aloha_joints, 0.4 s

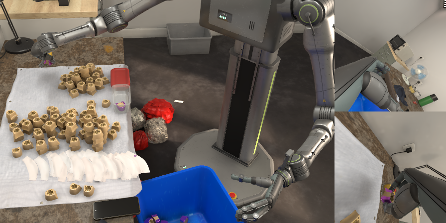R joints 25 47 50 -7 -88 45, 481 -838 839, -57 -15 -81, 26 -97 0, 19, tips 18 30 148, 18 81 149, 8 53 79, -12 50 71, -25 48 64. L joints 0 26 93 82 -16 34, 656 359 914, 62 -78 -8, -78 -62 9, 114, tips 18 13 147, 25 -124 148, 5 -124 149, -15 -125 145, -33 -123 122. Torso joints 807. Camera 1425 634 1915, -61 -46 -65, -62 78 3
[-0.002, 0.449, 1.618, 1.438, -0.284, 0.601, 1.00, 0.018, 0.013, 0.147, 0.025, -0.124, 0.148, 0.005, -0.124, 0.149, -0.015, -0.125, 0.145, -0.033, -0.123, 0.122, 0.430, 0.812, 0.877, -0.114, -1.542, 0.784, 0.16, 0.018, 0.030, 0.148, 0.018, 0.081, 0.149, 0.008, 0.053, 0.079, -0.012, 0.050, 0.071, -0.025, 0.048, 0.064, 0.807]

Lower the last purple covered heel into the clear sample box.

[-0.002, 0.450, 1.618, 1.439, -0.284, 0.600, 1.00, 0.018, 0.013, 0.147, 0.025, -0.124, 0.148, 0.005, -0.124, 0.149, -0.015, -0.125, 0.145, -0.033, -0.123, 0.122, 0.263, 0.871, 1.306, 0.037, -1.697, 0.720, 0.03, 0.019, 0.035, 0.147, 0.019, 0.077, 0.148, 0.008, 0.052, 0.080, -0.012, 0.050, 0.071, -0.025, 0.048, 0.065, 0.807]
